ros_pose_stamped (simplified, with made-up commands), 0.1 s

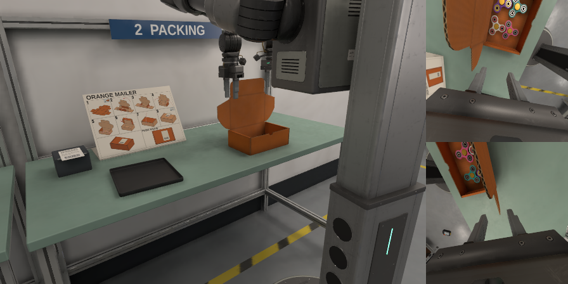R 594 -144 261, -2 0 -100, 98 19 -2, 44. L 478 133 251, -1 -1 -100, -97 -22 2, 45. Base. Camera -543 632 434, 88 -35 -32, -38 -92 -3
right_pose: {position: {x: 0.5941, y: -0.1436, z: 0.2614}, orientation: {x: -0.638, y: -0.770, z: 0.006, w: 0.007}}
right_gripper: {position: 0.0436}
left_pose: {position: {x: 0.4783, y: 0.1329, z: 0.2510}, orientation: {x: 0.782, y: -0.624, z: -0.003, w: 0.008}}
left_gripper: {position: 0.0447}
base: {forward: 0.0000, left: 0.0000, turn_left: 0.000}

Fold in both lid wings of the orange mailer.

right_pose: {position: {x: 0.5950, y: -0.1424, z: 0.2609}, orientation: {x: -0.638, y: -0.770, z: 0.006, w: 0.007}}
left_pose: {position: {x: 0.5246, y: 0.1454, z: 0.2596}, orientation: {x: 0.772, y: -0.635, z: -0.003, w: 0.007}}
